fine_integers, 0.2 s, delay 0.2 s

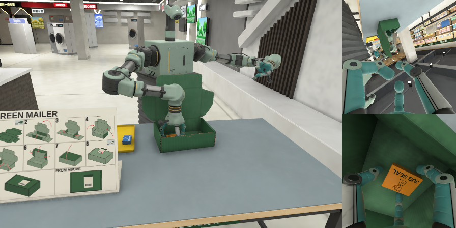R 416 -269 18, 0 0 -100, -92 40 0, 84, tips 0 -48 146, 44 25 147, -45 25 146. L 460 329 274, 14 -96 -23, 97 18 -16, 9, tips 0 0 147, 16 -10 108, -17 -9 108. Base. Camera 1152 -873 553, -72 57 -39, 61 79 2
41631,-26867,1766,17159,-26289,34,8403,0,-4780,14643,4423,2527,14653,-4454,2543,14628,46016,32933,27366,11584,15793,-11045,941,0,13,14707,1643,-952,10827,-1662,-921,10790,0,0,0

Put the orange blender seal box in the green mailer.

41651,-26879,2306,17159,-26284,48,8579,0,-4860,14657,4228,2474,14652,-4594,2792,14628,46011,32927,27372,11589,15795,-11038,939,0,11,14710,1636,-954,10779,-1612,-963,10826,-10,1,1
